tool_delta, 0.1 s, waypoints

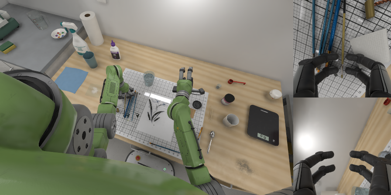R 217 565 440, 33 17 93, 27 93 -27, 34, tips 18 -25 130, 18 25 130, -18 25 130, -18 -25 130. L -144 811 442, 11 99 0, -99 11 -2, 16, tips 18 16 131, 18 -16 131, -18 -16 131, -18 15 130. Camera 1597, 0 88 47, 100 0 0

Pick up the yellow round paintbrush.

R500499500500499501499t500500501i500500501m500500501r500500501 L500500503500500500499t500500500i500501500m500501500r500500500
